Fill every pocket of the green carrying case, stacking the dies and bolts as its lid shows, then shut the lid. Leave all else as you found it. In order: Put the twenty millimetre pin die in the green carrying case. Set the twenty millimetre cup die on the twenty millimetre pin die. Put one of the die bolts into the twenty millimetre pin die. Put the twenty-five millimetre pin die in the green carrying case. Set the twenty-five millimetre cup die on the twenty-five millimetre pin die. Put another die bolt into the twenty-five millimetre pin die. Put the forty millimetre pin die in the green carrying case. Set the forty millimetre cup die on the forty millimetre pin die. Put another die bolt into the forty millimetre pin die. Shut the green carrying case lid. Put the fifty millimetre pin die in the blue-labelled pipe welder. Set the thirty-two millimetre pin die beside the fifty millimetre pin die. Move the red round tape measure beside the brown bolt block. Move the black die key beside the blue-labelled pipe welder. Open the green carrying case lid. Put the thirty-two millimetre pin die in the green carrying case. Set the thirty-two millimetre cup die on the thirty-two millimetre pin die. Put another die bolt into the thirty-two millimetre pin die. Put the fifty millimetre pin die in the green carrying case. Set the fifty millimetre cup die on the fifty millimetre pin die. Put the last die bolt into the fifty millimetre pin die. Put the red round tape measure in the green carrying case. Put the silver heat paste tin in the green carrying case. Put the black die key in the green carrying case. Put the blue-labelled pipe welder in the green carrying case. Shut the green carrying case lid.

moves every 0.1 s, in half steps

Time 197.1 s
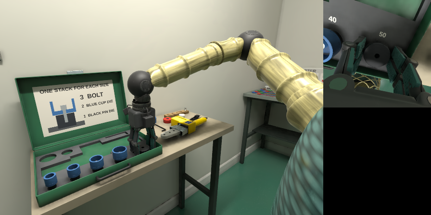C516 R483576386498600502579500561055e591488432

R500456527
R499462557500500500505
R503474590e538520509
R504482611499500497504e538530514
R503488622e530530512
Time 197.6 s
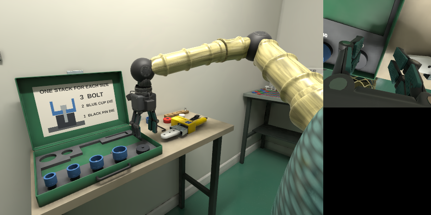C516 R484567404498600501579501561063e599490433

R501492623501500498503e526526510
R503494622e522522509
R503496622500500500503e516522508
R503498622e507520508
R503500622503500499503e498518508
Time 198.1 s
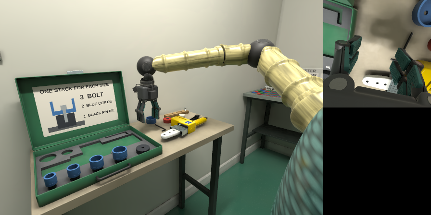C516 R484565435499600500579501561069e605497436

R502502621503500499500e492516507
R502506616e488516507
R502512597e486514506
R501516572e487510505
R500510538e492506503
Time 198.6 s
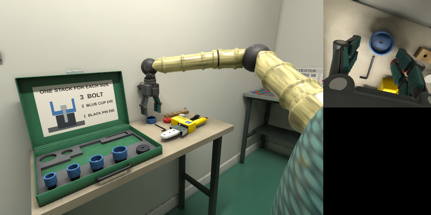C516 R485568466500600499579501561072e602501437

hold
hold
R499498497500500500500
hold
hold
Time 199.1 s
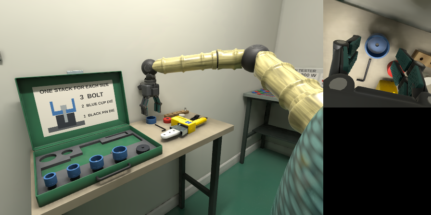C516 R485569468500600500579501561072e602502438

R498520499
R497542501
R496546503
R500536500
R499518497
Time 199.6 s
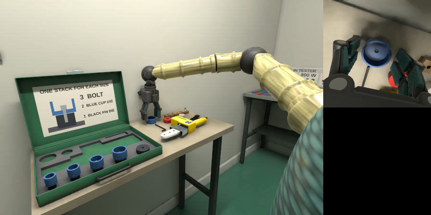C516 R485577468500600500579500561072e601504438

R499504497
hold
R501498498501500498460
R500498500501500498460
R498500499500500500460e501508503
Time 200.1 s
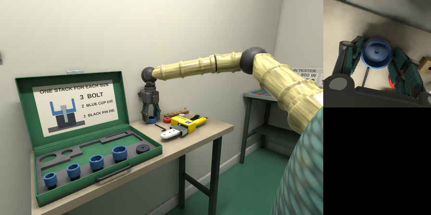C516 R485578468500600500579500561056e600504438

R501500498500500500490
R501500498500500500490
R498500499500500500490
hold
hold
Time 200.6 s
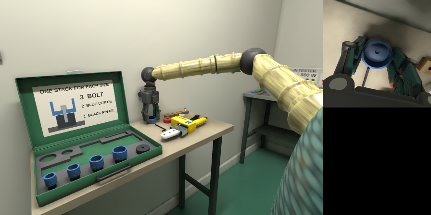C516 R485578468500600500579500561056e600505439

R501500498
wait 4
R498474490
R499452475
R498444439
R497454405e516478490
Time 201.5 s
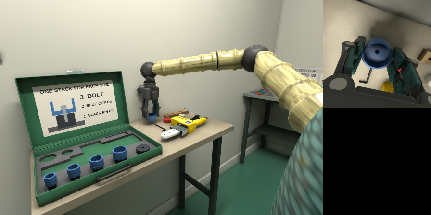C516 R485570461500600500579500561056e602501437

R496468389500500500500e512482493
R498482386e508482493
R497490383e502482492
R495494382e495482493
R495496382e488478492
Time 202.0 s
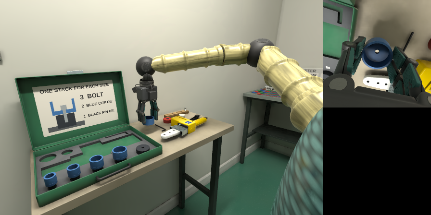C516 R484566431500600501579499561056e603495435

R496498380e482476491
R496500380e478476490
R495500382e472474489
R497498383e466472488
R496500389e464472487
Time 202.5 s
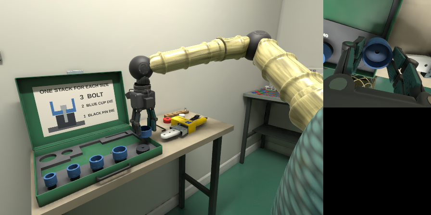C516 R483565399500600501579499561056e597488432

R498508417e469482490
R498514448
R499510475
hold
hold
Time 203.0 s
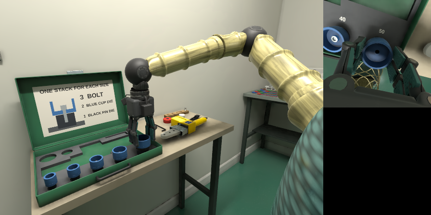C516 R483567386500600500579500561056e592485430

hold
R498508499
R498516499
R500516500
R500512500
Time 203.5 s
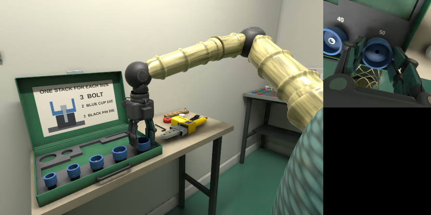C516 R483570386500600500579500561056e591486431

hold
hold
R500500500
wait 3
R500500500500500500510
R500500500500500500508
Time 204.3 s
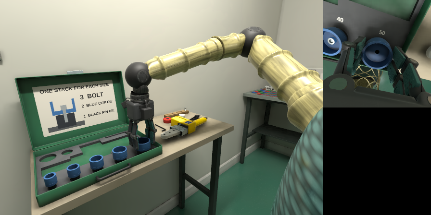C516 R483571386500600500579500561060e591486431

hold
hold
hold
hold
R499480497
R501462503500500500497
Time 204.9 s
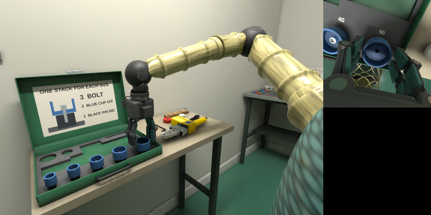C516 R483568386500600500579500561063e591485430

R512464526
R526476557500500500496e548520510
R536488586e566536516
R543494603500500500496e573542515
R545494609e574542511
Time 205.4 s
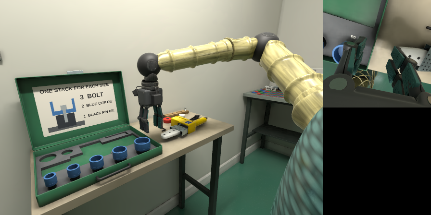C516 R490563403500600500579500561053e606491433

R547494609501500498496e569540509
R547496609e561540507
R547498609503500499496e557538505
R545500609e552536503
R545500609502500501496e546536502
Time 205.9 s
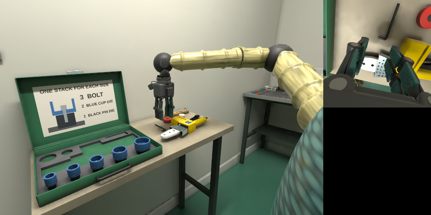C516 R504562436500600500579501561042e623502434

R546500611e542532500
R547500609503500499495e533528500
R545500609e524524501
R545500609501500498496e520520501
R546500611e515518501
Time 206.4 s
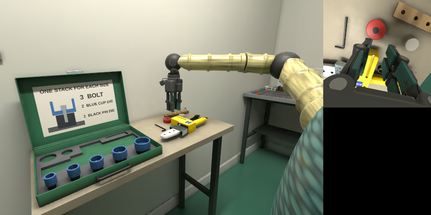C516 R517563467500600499579501561031e632510435

R546502611503502499496e511514501
R545502609e506510501
R544500608503500499496e499508502
R545504609e494506504
R543508605e489504504
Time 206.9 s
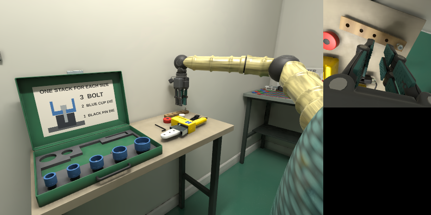C516 R530564497500600499579501561023e633513435

R536510586e487504505
R525512563
R510506534
R500500509503500499497
hold
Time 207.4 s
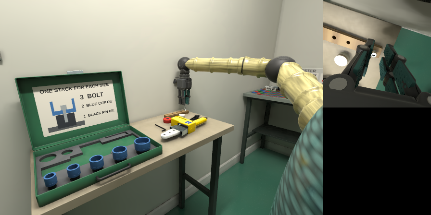C516 R535567509500600499579501561020e630513436

hold
hold
hold
hold
hold
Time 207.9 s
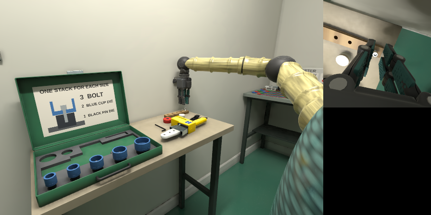C516 R534566508500600500579500561020e630513436

hold
hold
hold
R504502502
R504502502
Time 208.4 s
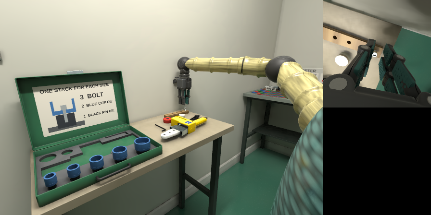C516 R534566509500600500579500561020e630513436

hold
hold
hold
R497514496
R499530497
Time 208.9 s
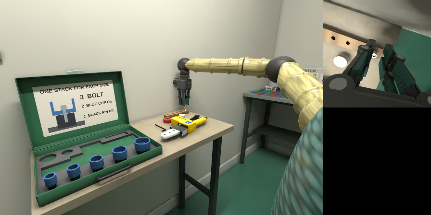C516 R535569509500600500579500561020e630514436

R501534498
R500524500
R500514500
hold
hold
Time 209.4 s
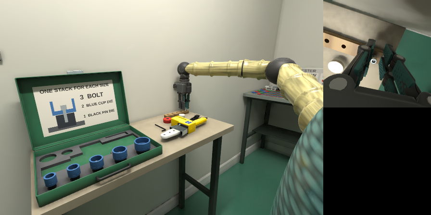C516 R535574509500600500579500561020e631515437

R501498498502500501480
hold
hold
hold
hold
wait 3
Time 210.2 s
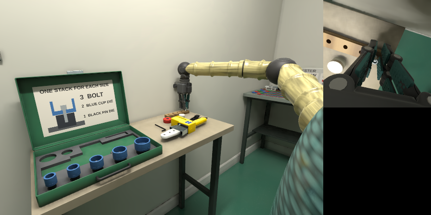C516 R535574509500600500579500561012e631516436

R495494496
hold
R497496496
hold
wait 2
R498490499
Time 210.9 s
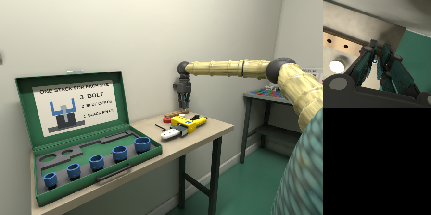C516 R534573508500600500579500561012e631515436

R501480498
R501476498
R498476495
R488466479
R479454456e504492497
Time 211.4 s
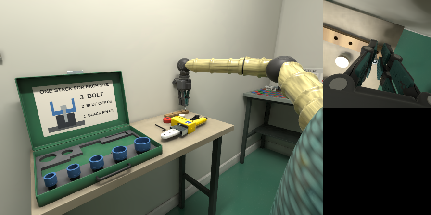C516 R533567507500600500579500561012e631513436

R467452426e509492495
R456460403e507488495
R448470391e503486495
R448476388e497486496
R448482388e495486497
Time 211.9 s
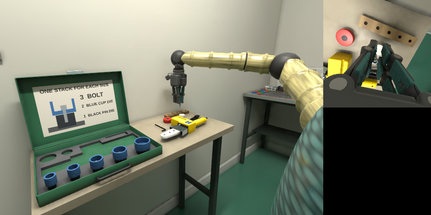C516 R522557482500600501579499561012e632509434

R447488388e489484499
R448492391e483480498
R451494394e479476498
R450496392e472472498
R447494388e465470499
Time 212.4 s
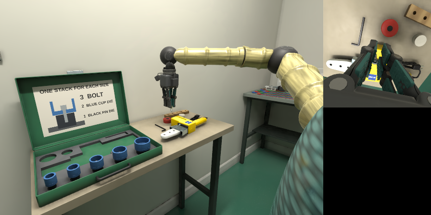C516 R508555452500600501579499561012e627503434

R446494387e461470499
R447498388e455466496
R448500388e449462495
R447496388e445460494
R446498387e437460492
